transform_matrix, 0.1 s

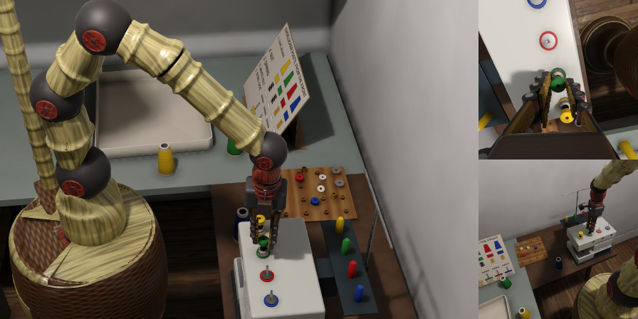R 367 -275 278, -1 1 -100, -84 54 1, 24. Base. Camera -168 -1185 1521, 33 65 -69, 89 -46 0
matrix: -0.542 -0.840 -0.005 0.367 -0.840 0.542 0.009 -0.275 -0.004 0.009 -1.000 0.278; gripper: 0.024
base: 0.000 0.000 0.000

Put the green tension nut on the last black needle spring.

matrix: -0.890 -0.456 0.000 0.367 -0.456 0.890 0.011 -0.275 -0.005 0.010 -1.000 0.277; gripper: 0.022
